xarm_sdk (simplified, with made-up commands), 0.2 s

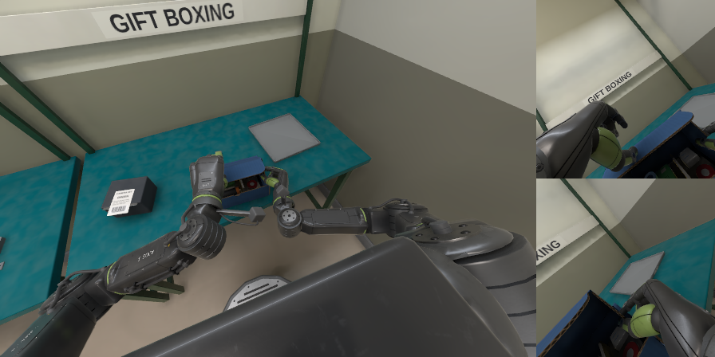R 475 -147 85, 85 48 -20, 49 -87 -1, 0, tips 13 39 125, 17 55 126, 6 45 63, -10 43 56, -22 42 51. L 433 -16 202, 69 -17 -71, -69 15 -71, 22, tips 16 -23 124, 15 -76 125, 6 -44 74, -10 -41 66, -21 -39 60. Base. Head -20 53. Camera 90 -27 585, 56 -21 -80, -35 -94 0
right.set_servo_cartesian([474.5, -146.7, 84.6, -178.5, -78.2, 27.9])
right.set_gripper_position(0)
right.move_thumb(13.3, 39.1, 124.7)
right.move_index(16.8, 55.2, 125.6)
right.move_middle(6.4, 44.9, 63.2)
right.move_ring(-10.0, 42.9, 55.7)
right.move_little(-21.9, 41.9, 50.7)
left.set_servo_cartesian([433.2, -16.0, 202.2, -134.9, -0.9, -102.9])
left.set_gripper_position(191)
left.move_thumb(15.7, -23.1, 123.9)
left.move_index(14.9, -75.7, 125.5)
left.move_middle(6.1, -43.6, 74.1)
left.move_ring(-9.8, -40.6, 65.9)
left.move_little(-21.5, -38.7, 59.6)
base.move(0.0, 0.0, 0.0)
head.move(-20.3, 53.5)

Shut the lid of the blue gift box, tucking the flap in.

right.set_servo_cartesian([474.7, -146.5, 85.6, -177.2, -78.0, 27.0])
right.move_thumb(21.4, 56.0, 118.8)
right.move_index(18.3, 39.9, 119.4)
right.move_middle(6.3, 44.9, 63.1)
right.move_ring(-10.1, 43.2, 55.5)
right.move_little(-21.2, 41.1, 51.3)
left.set_servo_cartesian([437.4, -16.3, 183.5, -135.1, -0.6, -102.8])
left.set_gripper_position(289)
left.move_thumb(13.6, -11.4, 125.0)
left.move_index(14.7, -75.4, 125.7)
left.move_middle(6.5, -43.6, 74.2)
left.move_ring(-9.8, -40.7, 65.3)
left.move_little(-21.2, -38.7, 59.6)
base.move(0.1, -0.1, 0.0)
